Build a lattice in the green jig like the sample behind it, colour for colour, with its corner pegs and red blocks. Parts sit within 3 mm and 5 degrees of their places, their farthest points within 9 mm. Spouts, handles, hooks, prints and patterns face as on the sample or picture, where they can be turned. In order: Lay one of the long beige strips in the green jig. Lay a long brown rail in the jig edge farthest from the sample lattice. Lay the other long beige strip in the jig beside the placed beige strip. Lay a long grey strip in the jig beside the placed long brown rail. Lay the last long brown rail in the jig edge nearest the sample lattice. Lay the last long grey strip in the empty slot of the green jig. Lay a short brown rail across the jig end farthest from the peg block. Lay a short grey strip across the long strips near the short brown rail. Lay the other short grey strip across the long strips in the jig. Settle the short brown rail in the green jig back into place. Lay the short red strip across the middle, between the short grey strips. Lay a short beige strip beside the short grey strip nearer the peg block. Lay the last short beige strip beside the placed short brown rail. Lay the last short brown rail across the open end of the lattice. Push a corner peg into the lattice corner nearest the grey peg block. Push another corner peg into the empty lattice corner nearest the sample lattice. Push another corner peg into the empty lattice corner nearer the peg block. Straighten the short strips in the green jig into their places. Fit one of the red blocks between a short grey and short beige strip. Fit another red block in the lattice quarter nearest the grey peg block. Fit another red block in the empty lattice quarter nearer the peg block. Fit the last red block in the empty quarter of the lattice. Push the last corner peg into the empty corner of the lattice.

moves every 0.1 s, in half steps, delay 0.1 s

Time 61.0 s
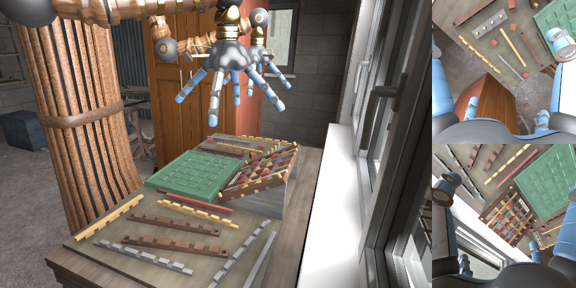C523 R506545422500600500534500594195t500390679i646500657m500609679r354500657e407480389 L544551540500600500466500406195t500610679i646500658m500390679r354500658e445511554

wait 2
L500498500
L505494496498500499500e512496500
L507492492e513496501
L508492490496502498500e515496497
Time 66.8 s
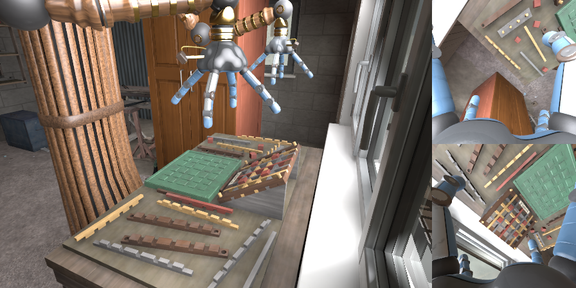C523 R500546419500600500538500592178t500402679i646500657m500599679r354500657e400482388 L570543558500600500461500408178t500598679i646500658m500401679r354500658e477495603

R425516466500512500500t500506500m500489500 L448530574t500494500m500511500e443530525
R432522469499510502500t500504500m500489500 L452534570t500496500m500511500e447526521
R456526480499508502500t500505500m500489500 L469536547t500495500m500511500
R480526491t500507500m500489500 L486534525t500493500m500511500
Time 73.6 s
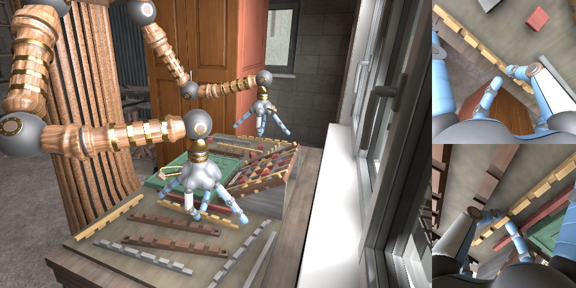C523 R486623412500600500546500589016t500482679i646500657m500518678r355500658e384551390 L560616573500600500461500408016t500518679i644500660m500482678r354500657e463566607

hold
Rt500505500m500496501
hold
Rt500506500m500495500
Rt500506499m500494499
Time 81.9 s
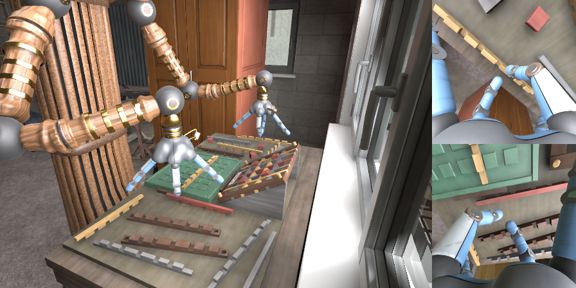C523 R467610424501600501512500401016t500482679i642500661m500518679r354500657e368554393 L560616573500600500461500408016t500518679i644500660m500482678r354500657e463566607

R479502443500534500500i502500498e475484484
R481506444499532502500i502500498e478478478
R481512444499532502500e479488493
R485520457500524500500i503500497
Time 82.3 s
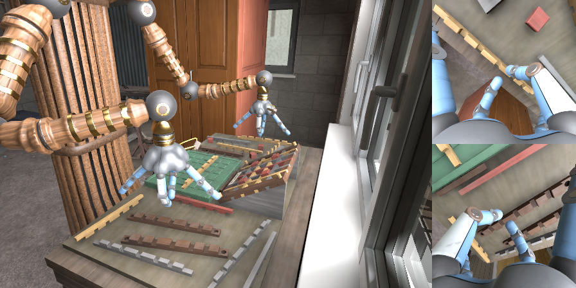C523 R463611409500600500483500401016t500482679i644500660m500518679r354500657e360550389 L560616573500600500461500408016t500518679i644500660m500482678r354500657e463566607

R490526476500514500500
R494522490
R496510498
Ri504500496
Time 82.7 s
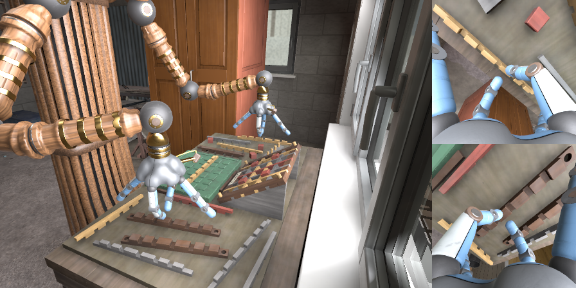C523 R461616404500600501473501404016t500482679i643500660m500518679r354500657e358551391 L560616572500600500461500408016t500518679i644500660m500482678r354500657e463566607

hold
hold
Rt500494500m500505500
Rm500506500
Rt500495500
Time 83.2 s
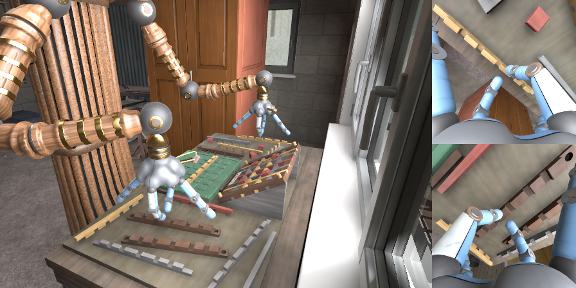C523 R461616404500600500474500404018t500481679i643500660m500519679r354500657e358551391 L560616573500600500461500408016t500518679i644500660m500482678r354500657e463566607

hold
R500502500
R504510500498502499500
R504516500
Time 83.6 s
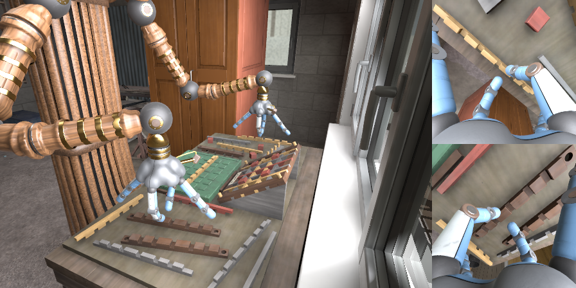C523 R461617403500600500474500404028t500476679i643500660m500524679r354500657e358551391 L560616573500600500461500408016t500518679i644500660m500482678r354500657e463566607

R502520501
R500520500
R500520500
R499514502
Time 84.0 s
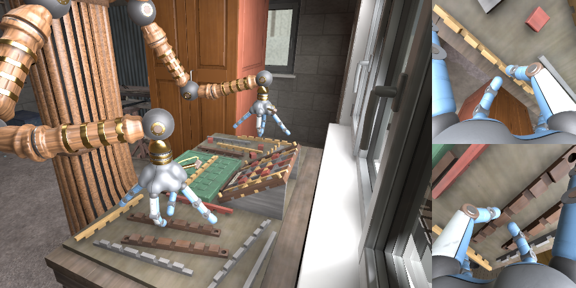C523 R462621403500600500473500404028t500476679i643500660m500524679r354500657e358552392 L560616573500600500461500408016t500518679i644500660m500482678r354500657e463566607

hold
hold
hold
Rt500505500i503500498m500495500
hold
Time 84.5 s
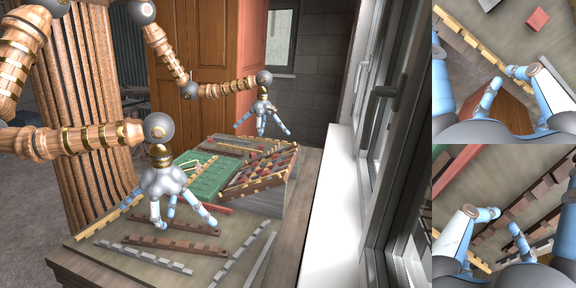C523 R462623403500600500473500404028t500476679i643500660m500524679r354500657e358553393 L560616573500600500461500408016t500518679i644500660m500482678r354500657e463566607

Rt500505500m500495500
Rt500503500m500499500
Rt500509495i498500502m500486493r503500503
Rt500518488i493500506m500473482r507500506
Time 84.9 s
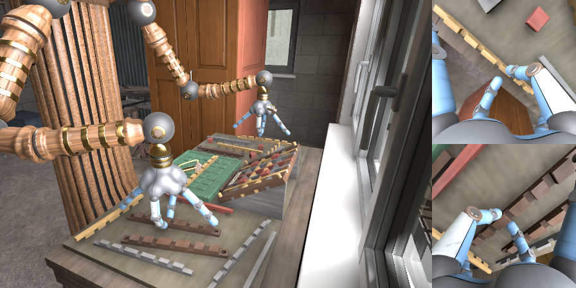C523 R462623403500600500473500404020t500481680i646500658m500521680r354500658e358553393 L560616573500600500461500408016t500518679i644500660m500482678r354500657e463566607

Rt500525483i492500506m500464474r508500506
Rt500524484i492500506r508500506
R499490502500498500500i492500506r508500506
R499476502500496500500i492500505r508500505e505490487
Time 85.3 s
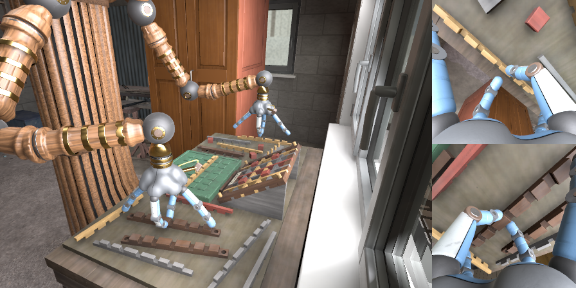C523 R462623403500600500473500404017t500483678i637500665m500519678r363500665e358553393 L560616573500600500461500408016t500518679i644500660m500482678r354500657e463566607

R497458510500488500500i492500505r508500505e504482480
R496442523500478500500i492500505r508500505e507478474
R493440542500470500500i492500505r508500505e512478475
R491452561500466500500i491500505r509500505e516484479
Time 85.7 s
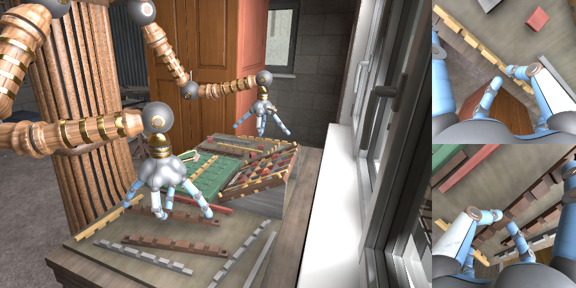C523 R462615406500600500482500402017t500483678i628500670m500519678r372500671e359549389 L560616572500600500461500408016t500518679i644500660m500482678r354500657e463566607

R492470573500464500500i491500504r509500504e521490487
R489486581500464500500e525496491
R489494583502464501500i492500504r506500503e529498493
R489498583502464501500e532500495
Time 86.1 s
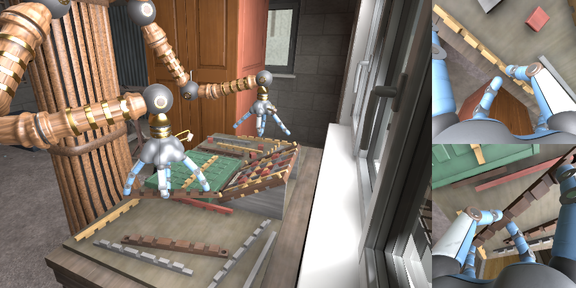C523 R460608421501600499509499400017t500482678i623500673m500519678r380500675e362547386 L560616573500600500461500408016t500518679i644500660m500482678r354500657e463566607

R490498584502464501500e538500498
R490500584500466500500e541502500
R489500583500466500500
R489498583502464501500
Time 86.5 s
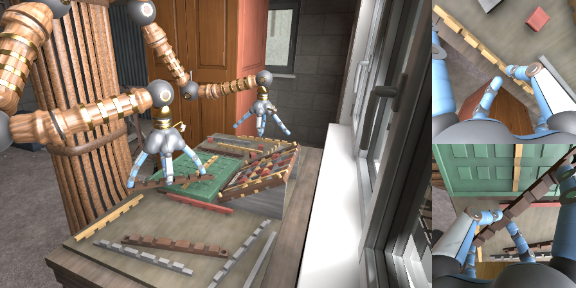C523 R458608439501600499536499407017t500482678i623500673m500519678r380500675e369547385 L560616573500600500461500408016t500518679i644500660m500482678r354500657e463566607

R489498583502464501500
R489498583502466501500
R489498583500466500500
R489500583500464500500
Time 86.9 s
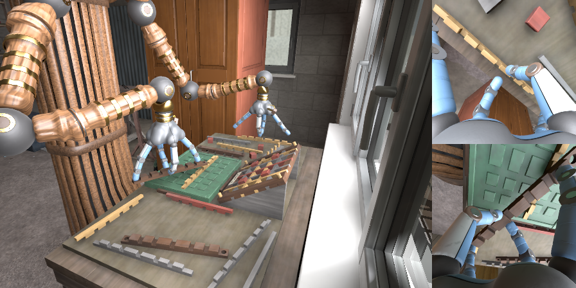C523 R456607457500600500559500420017t500482678i623500673m500519678r380500675e380548387 L560616573500600500461500408016t500518679i644500660m500482678r354500657e463566607

R489500583503464499500
R489500583503466499500
R489506581500466500500e564510529
R491516575500466500500
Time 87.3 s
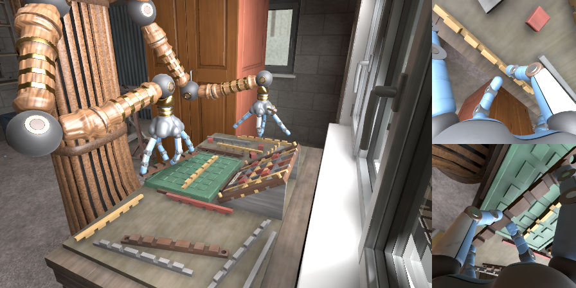C523 R453608476500600500579500439017t500482678i623500673m500519678r380500675e393551392 L560617573500600500461500408016t500518679i644500660m500482678r354500657e463566607

R491524557502472501500
R493528533503484499500
R495520513503492499500
R497508501
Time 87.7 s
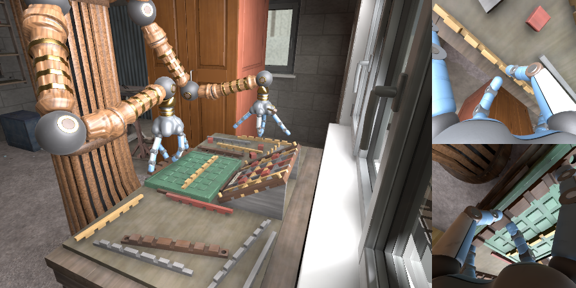C523 R452613488500600500590500456017t500482678i623500673m500519678r380500675e403553397 L560617573500600500461500408016t500518679i644500660m500482678r354500657e463566607

hold
hold
hold
R500500500504500497500 L498506499
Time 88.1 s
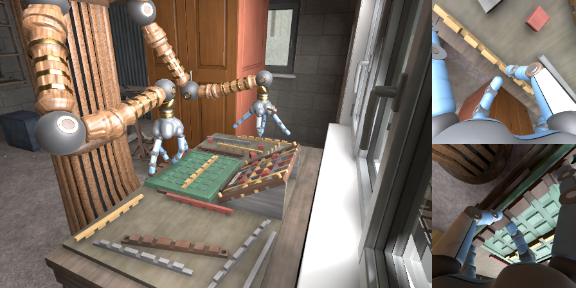C523 R452614488500600500590500457017t500482678i623500673m500519678r380500675e403553397 L560617573500600500461500408016t500518679i644500660m500482678r354500657e463566607

R502500501507500495500 L497514496502498501500
R500504500 L497518496
R498508499 L498520499
R498512499 L497520501
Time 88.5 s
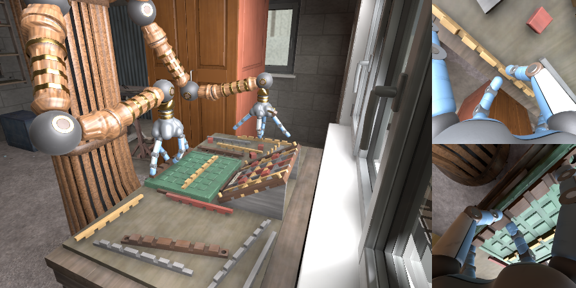C523 R452615489502600504590500457017t500482678i623500673m500519678r380500675e400552396 L560620572500600500462500408016t500518679i644500660m500482678r354500657e463566606

R497512501 L497516501
R497512501 L497508501
R498510499
R498506499
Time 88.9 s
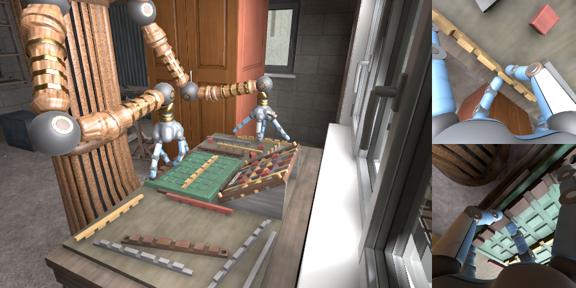C523 R452618489502600504590500457017t500482678i623500673m500519678r380500675e400552396 L560623572500600500462500408016t500518679i644500660m500482678r354500657e462567606

hold
hold
R498498499
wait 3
Rt500514492i496500502m501478487r503500501 Lt500495500i502500498m500503501
Rt500503499i499500500m500496498r501500500 Lm500504501
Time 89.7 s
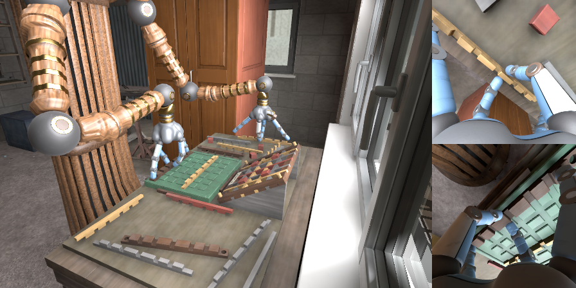C523 R452618489502600504590500457017t500482678i623500673m500519678r380500675e400552396 L560623572500600500462500408015t500517679i643500660m500483679r354500657e462567606

Rt500499500i499500500m500501500r499500500 Lt500494500m500505500
Rt500499500i500500501m500501500r499500500 Lt500494499m500506499
Rt500498499i500500501m500501499 Lt500492495i502500498m500512493r502500502
Rt500498499m500502499 Lt500484489i499500501m500525483r506500505
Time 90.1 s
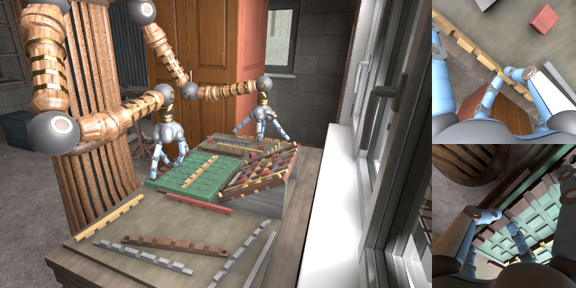C523 R452618489502600504590500457022t500480679i624500673m500521679r380500675e400552395 L560623572500600500462500408008t500513680i643500661m500485680r354500657e462567606

Ri500500499 Lt500476482i495500504m500537471r507500506
Ri501500499r501500500 Li493500506r508500506
R498496499i500500499 L498492499500502500500t500476483i492500506r508500506
R498482499i499500500 L498476499500504500500i493500505r508500506
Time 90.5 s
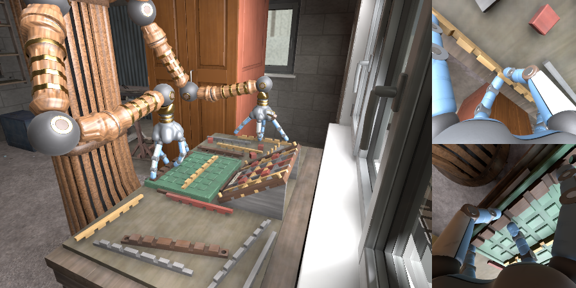C523 R452618489502600504590500457025t500478678i624500673m500523678r380500675e400552395 L560623572500600500462500408005t500511678i637500665m500487679r362500664e462567606

R498470495500502500500i504500498r493500497 L494456494500510500500i495500503r508500505
R497468485500508500500t500499501i511500494m500500501r483500491 L485436485500522500500i499500501r508500505
R495472463500516500500t500498501i513500492r480500488 L472430473500532500500i501500499r508500505
R493480434498528499500i514500490m500501501r485500490 L453440456500536500500r508500505e498500504
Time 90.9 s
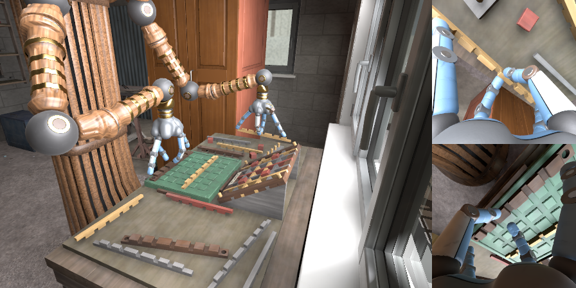C523 R452611485502600504587500451026t500477679i633500668m500523679r366500667e397551393 L557611569500600500447500415005t500511678i628500672m500487679r371500670e463566607

R491488413497536501500i512500491r491500493 L437460440500538500500r508500505e489506496
R491494401499536502500i509500493r495500495 L427480430501538503500e478514486
R491498397499536502500r495500496 L421492424501536503500e474516481
R491500397499538502500r495500496 L418498421499536502500e479512493
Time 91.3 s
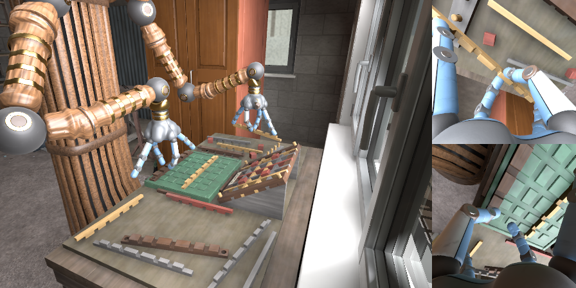C523 R451610467503600502573500432028t500476679i644500659m500524679r359500662e385548387 L545605557500600501428501431005t500511678i627500672m500487679r373500672e459568605

R491500397499538502500i501500499 L420500421499538502500e489504508
R491500397497536501500r497500497 L421500424499538502500e499498511
R491500397497536501500 L421500424499536502500e503496506
R493498398499536502500 L421500424499538502500e507498499
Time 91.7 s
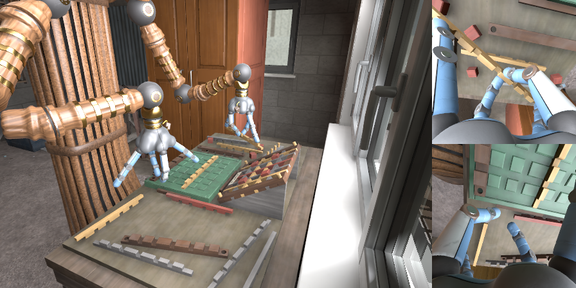C523 R449610441502600501548500412028t500476679i646500658m500524679r355500658e362541380 L525605537501600501410501457005t500511678i627500672m500487679r373500672e455570606

R493498398499536502500 L421500424499538502500e518492501
R493500398497538501500 L422500422499538502500e544476515
R492500399498538499500 L422500422499538502500e571460521
R492498399498536499500 L421500424499536502500e588450514
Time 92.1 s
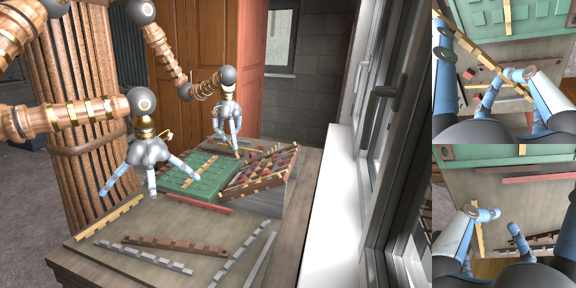C523 R448610420502600501524500403028t500476679i646500658m500524679r354500658e353538380 L510605522501600501402501481005t500511678i627500672m500487679r373500672e459568607

R493498398499536502500 L420500426499536502500e597442499
R493498398499536502500 L420498426498538504500e602436481
R493498398497536501500 L421498424498538504500e605430462
R490500398497538501500 L422502422496538503500e591438443
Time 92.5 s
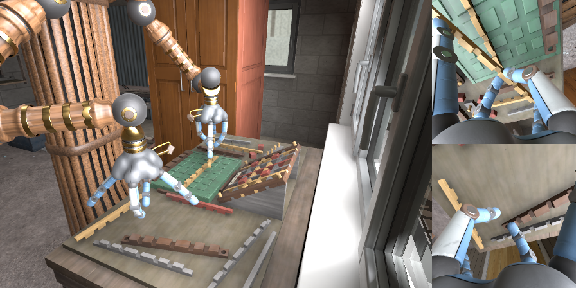C523 R447610397501600501497501400028t500476679i646500658m500524679r354500658e344537381 L493605505501600502400501510005t500511678i627500672m500487679r373500672e479556607

R491504404499536502500 L424508426496536503500e554466432
R492512416500534500500 L433522435499536502500
R495518435498528499500 L448532453499532502500
R497524464496518500500 L471536475497520501500
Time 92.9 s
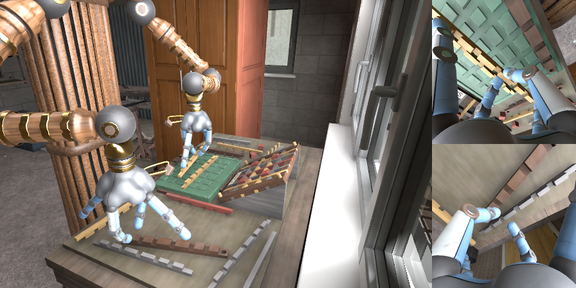C523 R445612376500600501470501405028t500476679i646500658m500524679r354500658e341537382 L478609490501600502407500537005t500511678i627500672m500487679r373500672e493548593

R500522488 L490530492497510501500
R500510500 L497516501
R498502504500500500500 L499502502497500501500
hold
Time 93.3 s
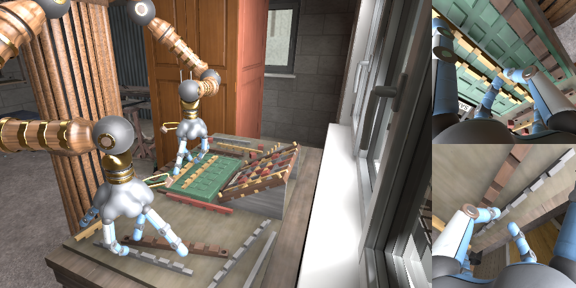C523 R445616373500600500465500406028t500476679i646500658m500524679r354500658e342539384 L475614487501600501410500543005t500511678i627500672m500487679r373500672e492549589

R499498502
Rt500505500m500495500e503494495
hold
Rt500503500m500497500
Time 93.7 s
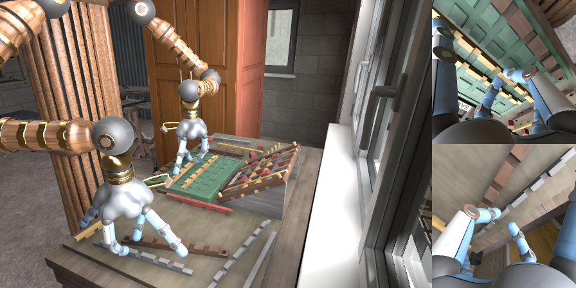C523 R445616373500600500465500406023t500479679i646500658m500522679r354500658e342538384 L475614487501600501410500543005t500511678i627500672m500487679r373500672e492549590

Rt500505498i498500501m500491496r502500501
R501500503498500499500t500501500i501500500m500498500r499500500
R504508502t500503498i500500501m500495497r500500501 L499500502497500501500
R504516502t500499501i502500499m500502501r498500499 L499500502495500502500
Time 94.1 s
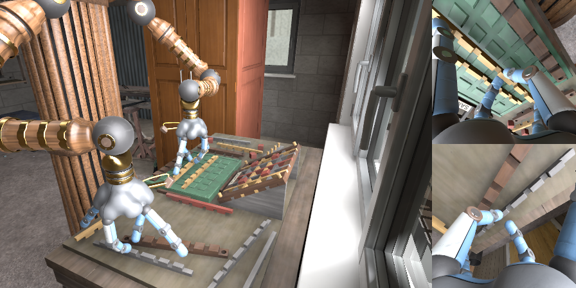C523 R446617373500600500465500406013t500483678i646500657m500516678r354500657e342539384 L475614487500600500410500543005t500511678i627500672m500487679r373500672e492549590

R503520504 L498498504492500502500
R501520503 L498500504
R499518502 L498506504497500501500
R499514502 L499510502
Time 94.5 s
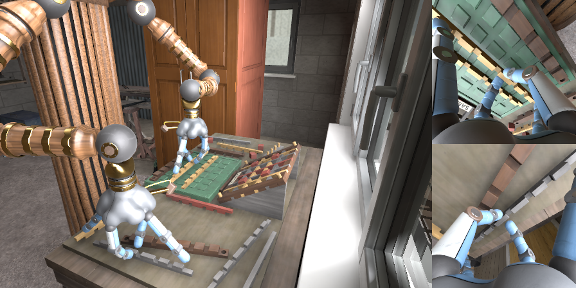C523 R446622373500600500465500406016t500482679i646500658m500517678r354500657e343540385 L475615487499600496410501543005t500511678i627500672m500487679r373500672e491549593

L499512502
R499500502 L499512502
L500510504
L500508504
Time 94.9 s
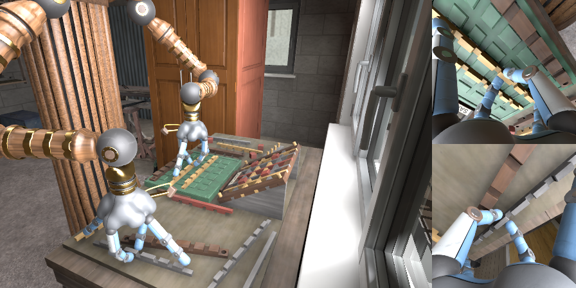C523 R446623373500600500465500406016t500482679i646500657m500517678r354500657e343541385 L475618487499600496410501543005t500511678i627500672m500487679r373500672e490550593

L499504502
hold
L499500502
hold
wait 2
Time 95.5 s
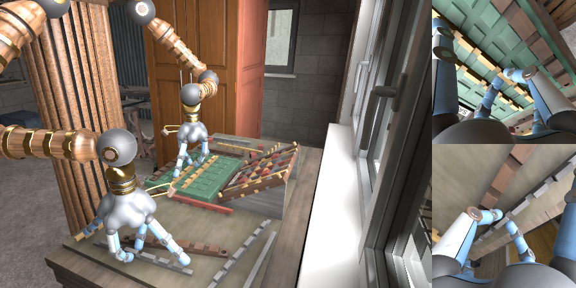C523 R446623373500600500465500406016t500482679i646500657m500517678r354500657e343541385 L475618487499600496410501543005t500512678i627500672m500487679r373500672e490550593

R500496504
hold
R498498504
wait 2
Rt500502500m500499501 Lt500480487i503500498m500532477r504500502
Rt500505500m500496501 Lt500491495i502500499m500514492r502500501
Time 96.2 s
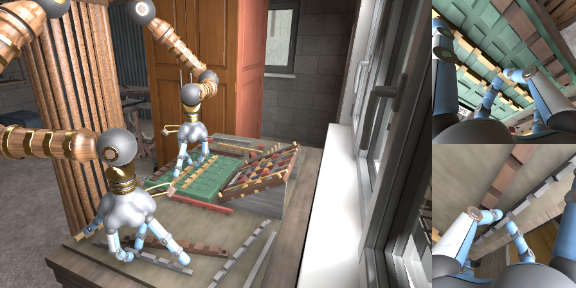C523 R446623373500600500465500406016t500482679i646500657m500518678r354500657e343541385 L475618487499600496410501543005t500512678i627500672m500487679r373500672e490550593

Rt500505500m500495500 Lt500501500i501500500m500499500r500500501
Rt500505500m500494500
Rt500503498m500495497 Lt500501499m500498499
Rt500512492i497500502m500481488r503500502 Lt500502499i503500498r498500499
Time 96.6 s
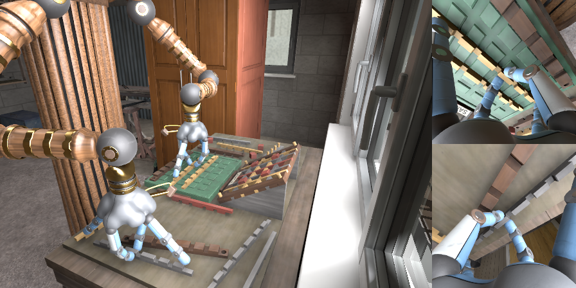C523 R446623373500600500465500406008t500487680i646500657m500515680r354500657e343541385 L475618487499600496410501543009t500514679i628500671m500485679r372500672e490550593

Rt500521485i493500506m500469477r507500506 Lt500502500i504500498m500498500
Rt500525483i492500506m500464473r508500506 Lt500502500m500498500r499500499
R499496502i492500506r508500506 Li498500502r500500499
R498482504498498499500i492500506r508500506 L499486502e510494499
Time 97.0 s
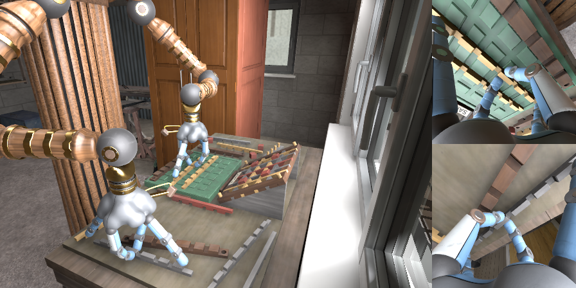C523 R446623373500600500465500406005t500488678i637500664m499513678r363500664e343541385 L475618487499600496410501543013t500516678i631500670m500483678r371500671e490550593

R499466506498494499500t500523484i492500505r508500505e499484486 L499470502t500501500r501500500e513490498
R502448517500484500500i492500505r508500505e501474478 L511454506t500501500i506500496r494500496e515486502
R506436535502472501500i492500505r508500505e506470473 L524446511500502500500i512500491r489500492e520478504
R508444559500466500500i492500505r508500505e511476476 L551454519500504500500t500501501i511500491r487500490e526472515
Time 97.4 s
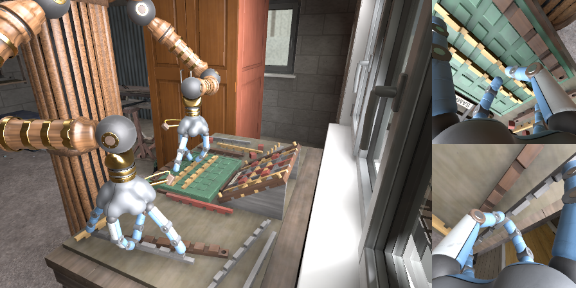C523 R446615376500600499473499404005t500488678i629500670m499513678r371500670e342538383 L477611488499600496410501543015t500517678i633500669m500482678r368500669e492549593

R513460585500464500500i491500505r509500505e517486482 L579466527500504500500i506500495r489500492e527466526
R515478602502462501500e527496488 L596482533502504501500i505500496r493500495e526464531
R516490607502462501500i492500504m501465473r508500504e535502490 L601494533502506501500i504500497r496500497e523466529
R515498609500462500500i491500504r508500504e541506493 L602498534i505500496e519468527
